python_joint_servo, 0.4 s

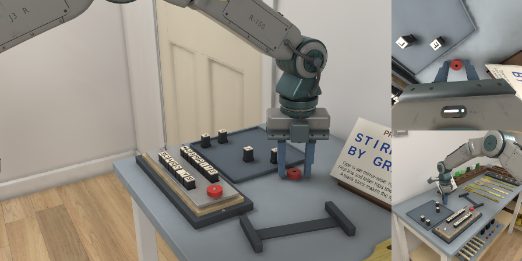R joints 11 62 12 65 -13 55 -63, 710 -53 17, -1 0 -100, 91 -42 -1, 38. Torso joints 481. Base. Camera 283 -721 440, 30 87 -39, 94 -34 -5
arm.servo_j([0.193, 1.084, 0.216, 1.139, -0.232, 0.955, -1.092])
arm.gripper.move(0.038)
torso.move(0.481)
base.move(0.000, 0.000, 0.000)

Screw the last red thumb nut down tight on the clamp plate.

arm.servo_j([0.196, 1.087, 0.217, 1.144, -0.232, 0.941, -1.095])
arm.gripper.move(0.000)
